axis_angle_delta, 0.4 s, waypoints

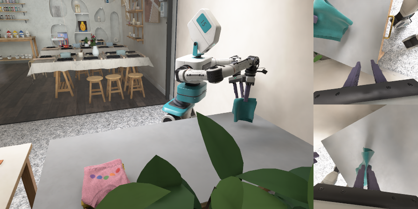R 476 -128 977, 0 0 -100, 27 -96 0, 10. L 402 101 910, 32 -27 -91, -86 31 -40, 38. Base. Camera 641 -1550 1478, -48 79 -38, 85 52 0

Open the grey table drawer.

right position: -1.7 -1.5 1.1; rotation: 0.00 0.02 -1.00 15.4; gripper: 0.5
left position: 0.0 0.0 0.0
